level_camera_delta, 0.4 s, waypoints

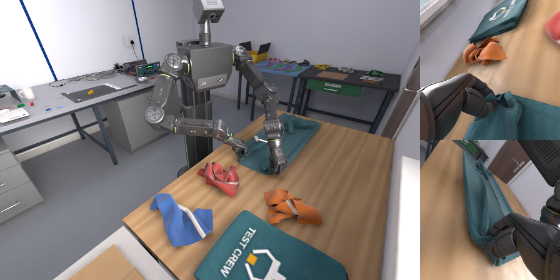R 133 611 811, 8 100 1, 98 -8 18, 3, tips 14 35 103, 18 52 105, 4 51 105, -11 48 102, -23 47 92. L 271 613 684, -3 100 8, -26 -8 96, 1, tips 15 -35 102, 19 -50 106, 4 -49 105, -10 -45 102, -23 -46 92. Base. Camera 1412, -1 54 84, 100 3 0

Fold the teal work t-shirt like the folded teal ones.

R510450510492500506497t501514494i499488496m499496498r500498499l500500500 L510450510493500506499t500485494i499512496m500507497r500502500 B500500500
